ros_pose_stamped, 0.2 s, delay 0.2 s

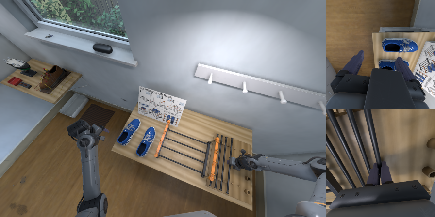R 164 -531 827, 0 0 -100, -46 -89 0, 11. L 420 380 1070, 0 0 -100, 78 -62 0, 94. Base. Camera 222 -7 1791, 45 -5 -89, -12 -99 0
right_pose: {position: {x: 0.1641, y: -0.5314, z: 0.8266}, orientation: {x: 0.972, y: -0.235, z: 0.001, w: 0.002}}
right_gripper: {position: 0.0107}
left_pose: {position: {x: 0.4197, y: 0.3803, z: 1.0700}, orientation: {x: -0.900, y: -0.436, z: -0.001, w: 0.000}}
left_gripper: {position: 0.0940}
base: {forward: 0.0000, left: 0.0000, turn_left: 0.000}

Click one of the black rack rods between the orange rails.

right_pose: {position: {x: 0.1714, y: -0.5240, z: 0.9178}, orientation: {x: 0.984, y: -0.179, z: 0.003, w: 0.003}}
right_gripper: {position: 0.0000}
left_pose: {position: {x: 0.4197, y: 0.3794, z: 1.0697}, orientation: {x: -0.900, y: -0.436, z: -0.001, w: 0.000}}
base: {forward: -0.0001, left: 0.0001, turn_left: 0.000}
